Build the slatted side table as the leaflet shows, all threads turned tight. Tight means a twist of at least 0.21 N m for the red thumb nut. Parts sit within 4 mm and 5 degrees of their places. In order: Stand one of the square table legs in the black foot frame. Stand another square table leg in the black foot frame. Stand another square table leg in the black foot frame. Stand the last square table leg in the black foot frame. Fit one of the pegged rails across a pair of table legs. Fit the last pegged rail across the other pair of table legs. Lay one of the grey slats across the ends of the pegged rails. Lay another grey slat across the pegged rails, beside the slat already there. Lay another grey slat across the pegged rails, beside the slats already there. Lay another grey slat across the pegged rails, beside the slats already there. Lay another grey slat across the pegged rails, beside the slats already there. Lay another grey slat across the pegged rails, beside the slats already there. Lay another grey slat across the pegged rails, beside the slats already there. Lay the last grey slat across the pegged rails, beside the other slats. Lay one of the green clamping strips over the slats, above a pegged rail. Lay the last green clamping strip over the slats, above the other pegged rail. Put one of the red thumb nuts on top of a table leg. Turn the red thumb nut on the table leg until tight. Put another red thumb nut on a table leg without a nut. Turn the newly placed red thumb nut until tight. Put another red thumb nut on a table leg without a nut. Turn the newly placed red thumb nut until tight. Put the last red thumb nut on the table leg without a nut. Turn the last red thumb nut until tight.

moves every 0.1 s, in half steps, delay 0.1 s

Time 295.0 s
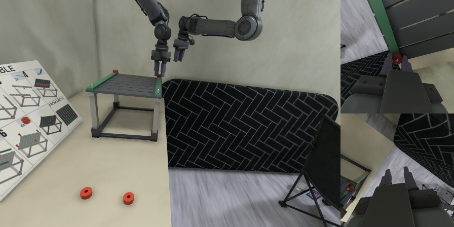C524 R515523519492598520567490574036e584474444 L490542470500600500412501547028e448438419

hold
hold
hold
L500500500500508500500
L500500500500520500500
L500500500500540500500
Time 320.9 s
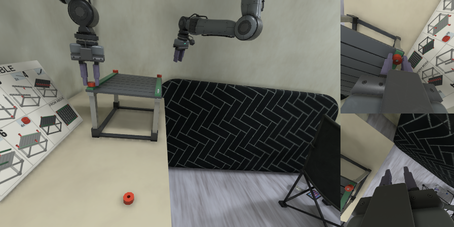C524 R515523519492598520567490574036e584474444 L433542390501600500402501482027e410424336

L500500503501610501500
L500500503500604500500
L500500503501582501500
L500500503501556501512
L499500501501528501500
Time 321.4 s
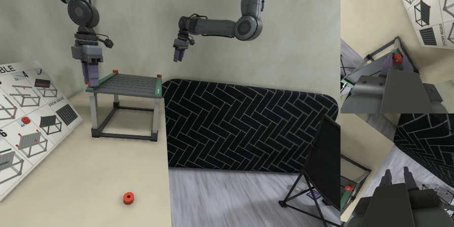C524 R515523519492598520567490574036e584474444 L433542390501600500426501567027e407421340

hold
hold
hold
L501502499500500500500
L501502499500498500500
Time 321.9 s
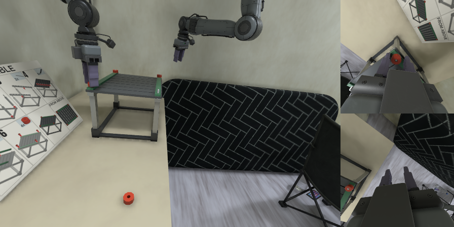C524 R515523519492598520567490574036e584474444 L433542390500600500431500572039e407420341

L500500500500482500500
L500500500500458500500
L500500500500428500500
L500500500500404500500
L500500500500394500500
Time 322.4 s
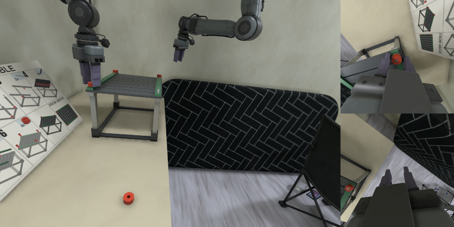C524 R515523519492598520567490574036e584474444 L433542390500600501408500538039e408422339

L500500500500388500500e508510489
L500500500500388500500
L500500500500388500500
L500500497500386500500
L500500500500386500500
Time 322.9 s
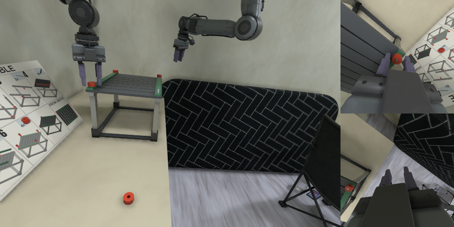C524 R515523519492598520567490574036e584474444 L433542390500600501422500438039e411425335

L500500503500388500500
L500500500500388500500e507508493
L499500499500388500500
L500500500500388500500
L503500500500386500500
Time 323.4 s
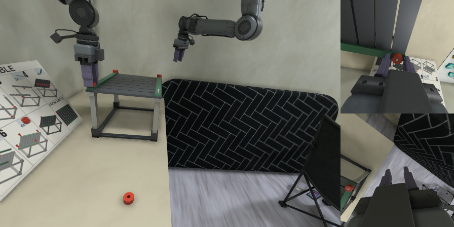C524 R515523519492598520567490574036e584474444 L433542390499600500517501402039e413428331

L500500500500386500500
L500500500500388500500
L500500500500388500500e507508496
L500500500500388500500
L500500500500388500500
